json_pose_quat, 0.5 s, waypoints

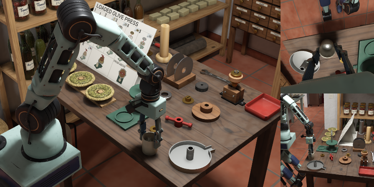R 354 -185 58, 1 0 -100, 0 100 0, 56. Base. Camera -546 -971 1059, 61 56 -56, 68 -73 0
{"arm": {"position": [0.354, -0.185, 0.058], "rotation": [0.006, -0.002, 1.000, -0.001], "gripper": 0.056}, "base": [0.000, 0.000, 0.000]}

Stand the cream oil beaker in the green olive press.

{"arm": {"position": [0.354, -0.178, 0.083], "rotation": [0.000, 0.000, 1.000, 0.000], "gripper": 0.045}}
